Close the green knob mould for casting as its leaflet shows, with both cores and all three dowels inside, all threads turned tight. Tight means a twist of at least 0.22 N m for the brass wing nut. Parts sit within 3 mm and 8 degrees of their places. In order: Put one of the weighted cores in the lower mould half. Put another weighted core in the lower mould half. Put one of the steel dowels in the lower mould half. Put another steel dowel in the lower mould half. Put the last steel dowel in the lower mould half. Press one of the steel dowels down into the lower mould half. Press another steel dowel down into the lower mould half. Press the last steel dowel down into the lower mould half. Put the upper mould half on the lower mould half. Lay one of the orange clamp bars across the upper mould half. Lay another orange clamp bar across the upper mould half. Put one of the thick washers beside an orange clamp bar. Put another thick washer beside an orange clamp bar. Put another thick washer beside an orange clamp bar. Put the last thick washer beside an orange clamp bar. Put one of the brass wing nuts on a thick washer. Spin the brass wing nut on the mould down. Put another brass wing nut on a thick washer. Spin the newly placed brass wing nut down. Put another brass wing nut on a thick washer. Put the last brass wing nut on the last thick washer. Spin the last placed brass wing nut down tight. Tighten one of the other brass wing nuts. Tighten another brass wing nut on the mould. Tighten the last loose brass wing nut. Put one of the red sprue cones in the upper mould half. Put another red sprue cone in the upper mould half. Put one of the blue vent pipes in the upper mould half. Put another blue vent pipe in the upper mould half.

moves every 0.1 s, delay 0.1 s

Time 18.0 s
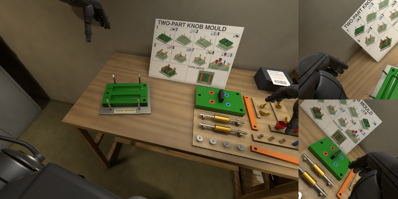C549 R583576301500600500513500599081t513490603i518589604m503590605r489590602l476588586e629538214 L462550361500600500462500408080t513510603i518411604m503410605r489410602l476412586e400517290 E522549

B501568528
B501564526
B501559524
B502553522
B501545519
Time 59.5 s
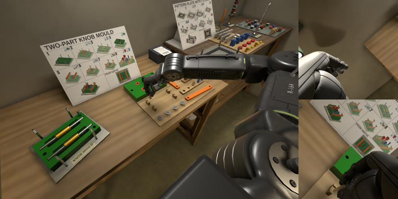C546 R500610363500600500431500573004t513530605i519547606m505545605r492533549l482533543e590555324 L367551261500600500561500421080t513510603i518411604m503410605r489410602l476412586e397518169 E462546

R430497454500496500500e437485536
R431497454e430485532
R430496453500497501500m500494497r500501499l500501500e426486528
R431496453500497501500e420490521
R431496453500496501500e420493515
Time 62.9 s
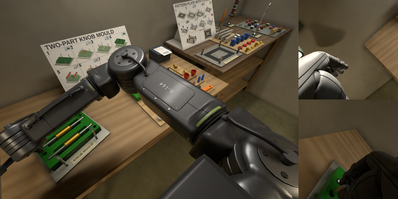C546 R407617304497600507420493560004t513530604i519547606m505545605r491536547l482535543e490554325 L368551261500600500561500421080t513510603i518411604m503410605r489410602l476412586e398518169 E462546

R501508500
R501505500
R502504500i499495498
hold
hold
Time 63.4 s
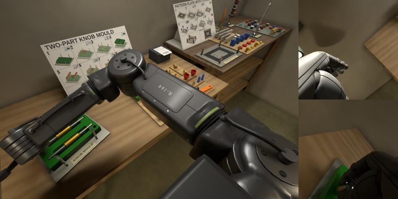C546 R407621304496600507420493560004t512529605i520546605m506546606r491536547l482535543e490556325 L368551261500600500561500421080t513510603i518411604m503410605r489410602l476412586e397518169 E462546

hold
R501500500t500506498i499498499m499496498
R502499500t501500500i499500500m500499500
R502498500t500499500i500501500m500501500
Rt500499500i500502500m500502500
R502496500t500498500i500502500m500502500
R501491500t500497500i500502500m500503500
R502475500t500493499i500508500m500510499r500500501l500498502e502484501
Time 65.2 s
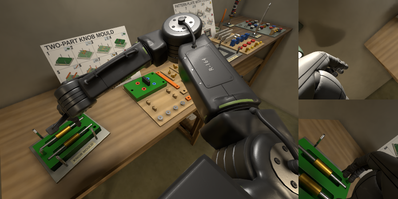C546 R438603324496600506420493560036t512515604i520564605m505564605r491535554l482533548e525540340 L368551261500600500561500421080t513510603i518411604m503410605r489410602l476412586e397518169 E462546

R571505545499501498500r500499501e583510498
R571504545l501500501e582510490
R570504544
R570504544499500499500
R569504544l500499500
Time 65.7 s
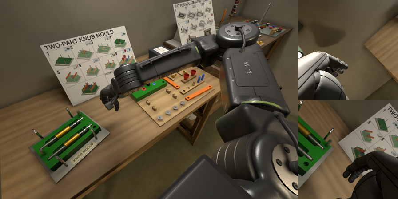C546 R468605343497600505420495560036t512515604i520564605m505564605r491534556l482533550e561545339 L368551261500600500561500421080t513510603i518411604m503410605r489410602l476412586e397518169 E462546

R570504544499500499500
R569504544
R569503544499500499500
R569503544
R569503544
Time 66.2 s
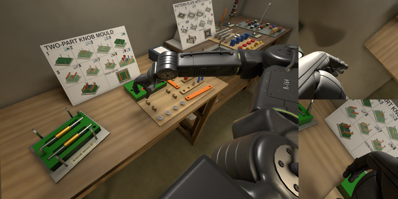C546 R496606361498600503420496560036t512515604i520564605m505564605r491533556l482532550e588553325 L368551261500600500561500421080t513510603i518411604m503410605r489410602l476412586e397518169 E462546

R569504544500500499500
R569504544
R569503544
R569503543500500498500
R568503543
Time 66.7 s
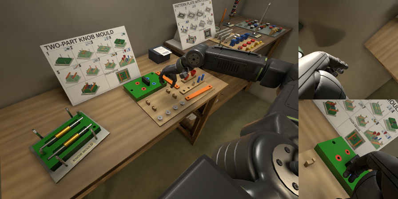C546 R525608380498600502420497560036t512515604i520564605m505564605r491533556l482532550e598558314 L367551261500600500561500421080t513510603i518411604m503410605r489410602l476412586e397518169 E462546

R568503543
R567505543500500499500
R561508540500500499500
R553514534
R538520524500500498500
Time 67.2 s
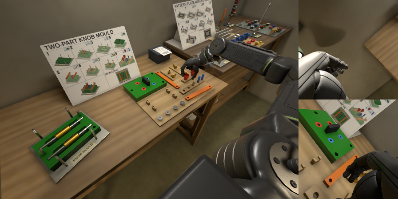C546 R554610398498600501420498560036t512515604i520564605m505564605r491533556l482532550e597558316 L367551261500600500561500421080t513510603i518411604m503410605r489410602l476412586e397518169 E462546

R524523515
R511518507
hold
hold
hold
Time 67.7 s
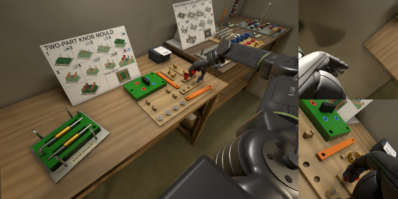C546 R565618405500600501420500560036t512515604i520564605m505564605r491533556l482532550e592557321 L367551261500600500561500421080t513510603i518411604m503410605r489410602l476412586e397518169 E462546

hold
hold
R499499499
R498499498
R497499497
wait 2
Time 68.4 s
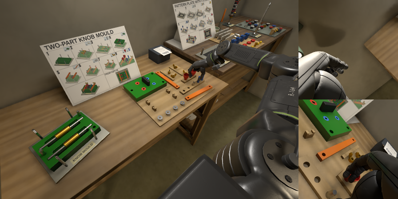C546 R564618405500600501420500560036t512515604i520564605m505564605r491533556l482532550e592557321 L367551261500600500561500421080t513510603i518411604m503410605r489410602l476412586e397518169 E462546

hold
R501508499499500500500t500501500i500499500m500498500
R501516499t500505500i500495500m500495500
R501521499m500495500
R500520499t500504500i500495500m500494500
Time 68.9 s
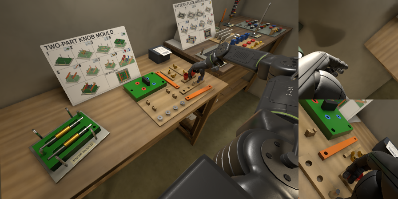C546 R564621404500600500420500560030t512518604i520561605m505560606r491533556l482532550e592558322 L367551261500600500561500421080t513510603i518411604m503410605r489410602l476412586e397518169 E462546

R501515499t500504500i500495500m500494500
R501510498i500495500m500494500
R500505498t500504500i500495500m500494500
Rt500504500i500495500m500494500
Rt500504500i500495500m500494500
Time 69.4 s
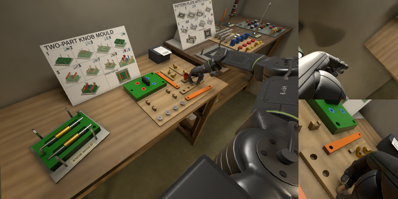C546 R564627404500600500420500560017t513523604i520553605m505551606r491533556l482532550e590559323 L367551261500600500561500421080t513510603i518411604m503410605r489410602l476412586e397518169 E462546

R500499499t500504500i500495500m500494500
Rt500504500i500495500m500494499
Rt500504500i500495500m500497499
Rt500499500i500495500m500499499
Rt500503499i500498499m500498499
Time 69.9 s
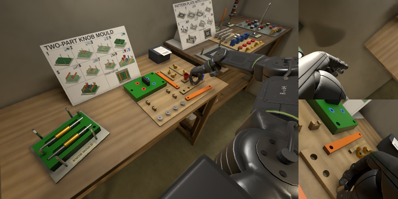C546 R564627404500600500420500560007t513527605i520547606m506546606r491533556l482532550e590559323 L367551261500600500561500421080t513510603i518411604m503410605r489410602l476412586e397518169 E462546

Rt500508498i499498499m499495498r500500499
Rt501511497i499498499m499494498r500500497l501500498
R501499499i499497499
Ri499495498l501500498
Rt500508498r500500498l501500498
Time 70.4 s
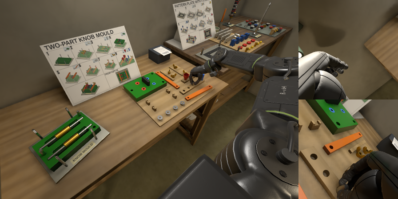C546 R564627404500600500420500560005t513528604i520546606m505545606r491533553l482533548e590559323 L367551261500600500561500421080t513510603i518411604m503410605r489410602l476412586e397518169 E462546

Rr500500498
hold
Rr500500498l500500498
hold
R500490499
R500475498r500501498l500501499
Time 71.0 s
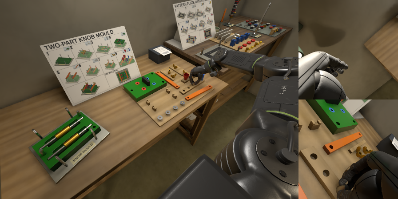C546 R564627404500600500420500560004t513528605i520546605m505544606r492533550l482533545e590559323 L367551261500600500561500421080t513510603i518411604m503410605r489410602l476412586e397518169 E462546

R488463492500499500500
R470459480500497500500
R450466468500496500500t500510497r500501499l500501499
R437478460500496500500t500511496i498494498m500495497
R430489456500496500500t500512496m500494497r500501499
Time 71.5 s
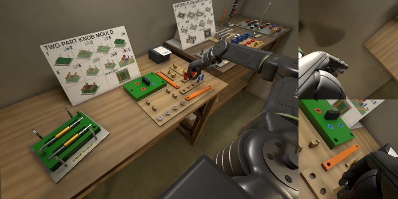C546 R556615400500600500419501558004t513528605i520546605m505544606r492534548l482534544e595557318 L367551261500600500561500421080t513510603i518411604m503410605r489410602l476412586e397518169 E462546

R427495455500496501500l500501499
R426497454500496501500i499493497r500501499
R426497454499496501500
R426497453499495501500
R426497453499495501500
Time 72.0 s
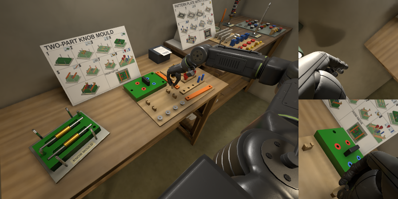C546 R527612382501600500416501554004t513528604i520546605m505544606r492535547l482535543e596557317 L367551261500600500561500421080t513510603i518411604m503410605r489410602l476412586e397518169 E462546

R427497453500495501500e474493525 Le500500500
R427497454500496501500
R428497454500496501500
R428497454499496501500
R428497454499496501500
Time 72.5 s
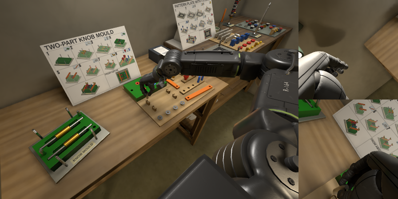C546 R496611363501600500413500549004t513529604i520545605m505544606r492536547l482535543e585554327 L367551261500600500561500421080t513510603i518411604m503410605r489410602l476412586e397518169 E462546

R428497454500496501500
R428497454500496501500e433490527
R428497455500496501500
R432499457500496500500
R437502460500496500500
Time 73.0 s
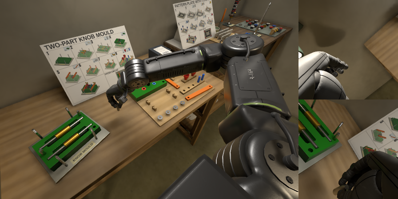C546 R465609345500600500410500543004t513529604i520545605m505544606r492536547l482535543e560550340 L368551261500600500561500421080t513510603i518411604m503410605r489410602l476412586e397518169 E462546

R449510467500496501500
R464517476500496501500
R480519486500497501500
R492513494
Rt499510497i498495498
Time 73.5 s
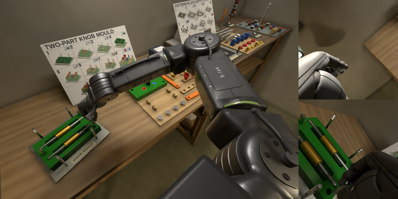C546 R445614332501600500408501538004t513529604i520545605m505544606r492536547l482535543e538552343 L368551261500600500561500421080t513510603i518411604m503410605r489410602l476412586e398518169 E462546

Rt499508498m500495498
hold
Ri499495498
hold
hold
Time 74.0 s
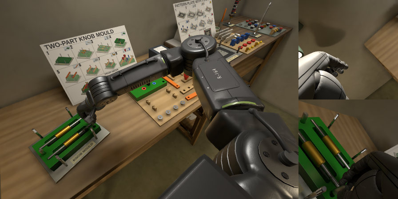C546 R444615332500600500407500538005t513528605i520545605m506544606r492536547l482535543e537553343 L368550261500600500561500421080t513510603i518411604m503410605r489410602l476412586e397518169 E462546

R502499500
R502499501
hold
hold
hold
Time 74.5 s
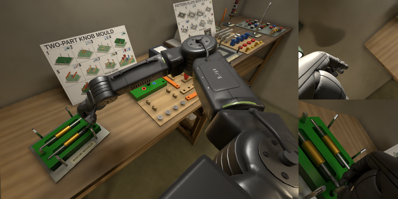C546 R444615332500600500407500538005t512528605i520545605m506544606r492536547l482535543e537553343 L368550261500600500561500421080t513510603i518411604m503410605r489410602l476412586e397518169 E462546

R500500499
R499501499501500500500
R499506499
R500510499e496503500
R501513500e496504500
R501511500
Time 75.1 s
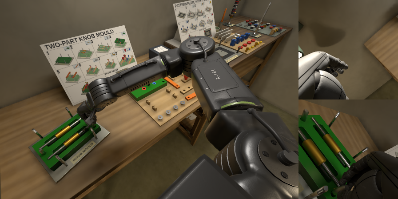C546 R444618332501600501407500538005t512528605i520545605m506544606r492536547l482535543e536554343 L368551261500600500561500421080t513510603i518411604m503410605r489410602l476412586e397518169 E462546

R501509500
R501507500t501510497i499496499m499495497
Rt502512496
Rt502513496m499495497
R501503499i498495498
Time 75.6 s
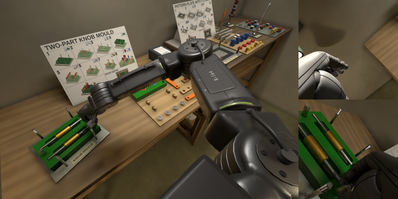C546 R443621332500600501407500538004t512528604i520545605m505543605r492536547l482535543e535556343 L368551261500600500561500421080t513510603i518411604m503410605r489410602l476412586e397518169 E462546

Ri498494497
Rt503512496
hold
R501500499
R501496499
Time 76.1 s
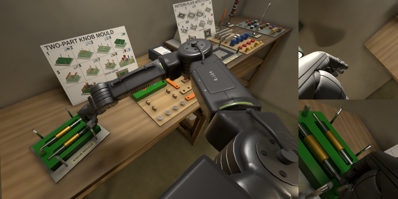C546 R443621332500600501407500538003t511528604i520545605m505543604r492536547l482535543e535556343 L368551261500600500561500421080t513510603i518411604m503410605r489410602l476412586e397518169 E462546

R501493499
R501490500
R501488500t502508498i499494499m500498500
R502487500
R501489499t501508498i499493498
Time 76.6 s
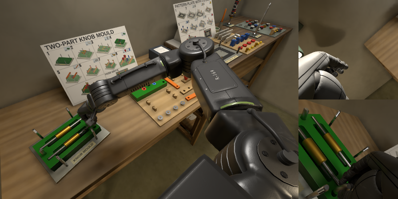C546 R444618332500600501407500538004t513529604i520547606m505543605r492536547l482535543e536555343 L368551261500600500561500421080t513510603i518411604m503410605r489410602l476412586e397518169 E462546

Ri498493497m500497498
hold
R501499500
hold
hold
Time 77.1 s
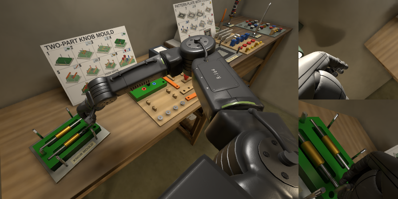C546 R444616332500600501407500538004t512528604i520546606m505543605r492536547l482535543e536554343 L368551261500600500561500421080t513510603i518411604m503410605r489410602l476412586e397518169 E462546

R502501501496500504500
R502503501493500507500m500498499
R502509501493500507500
R502513501
R501515500
R501514500
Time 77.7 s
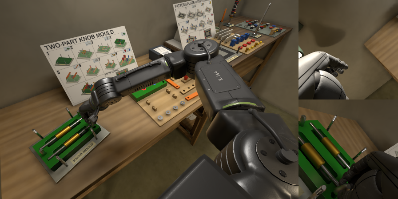C546 R444618332494600495407497538004t512528604i520546606m505543605r492536547l482535543e540557343 L368551261500600500561500421080t513510603i518411604m503410605r489410602l476412586e397518169 E462546

R500511499
R501508499
R501507499t501511497
Rt502512496i499493497
Rt502513496
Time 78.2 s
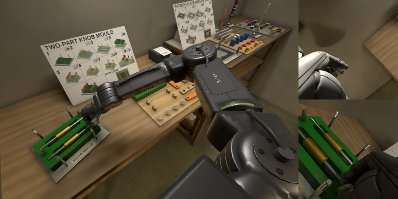C546 R443622333493600494408496538003t512528604i520546605m505542604r492536547l482535543e539559343 L368551261500600500561500421080t513510603i518411604m503410605r489410602l476412586e397518169 E462546

hold
Ri498492497
hold
R500501499
R501497499
R501494499
